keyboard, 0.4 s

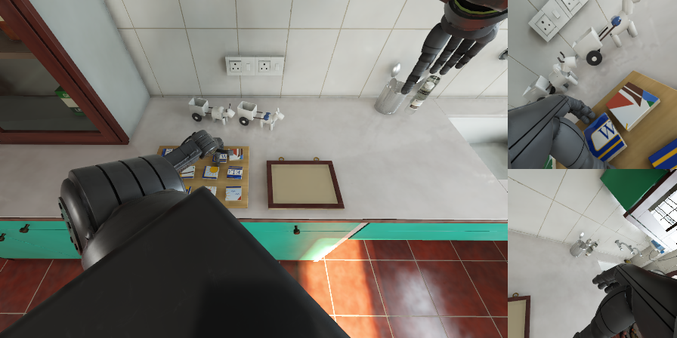R 280 191 325, 0 100 0, 72 0 69, 81, tips 13 -10 103, 18 89 104, 3 90 105, -11 90 102, -24 88 86. L -138 636 509, 0 100 1, -2 1 -100, 68, tips 13 1 104, 20 -80 106, 5 -79 105, -8 -34 56, -18 -33 50. Base. Head 46 55. Camera 658, 0 82 57, 100 0 0

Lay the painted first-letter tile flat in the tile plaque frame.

L> r1 s1 x14 thumb 0 -10 0 index 0 8 0 middle 0 10 0
